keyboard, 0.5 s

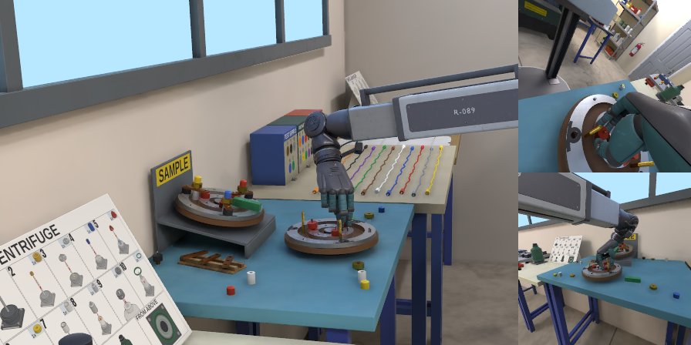R 172 465 1616, 0 100 -1, 17 -1 -99, 17, tips 13 31 121, 24 62 123, 5 64 122, -8 28 65, -17 31 57. Base. Camera 1369, -1 21 98, 100 4 0

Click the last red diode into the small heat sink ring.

> a1 r14 s1 z9 thumb 1 -4 0 index 0 7 1 middle 0 6 0 ring 0 1 6 little 0 -1 4
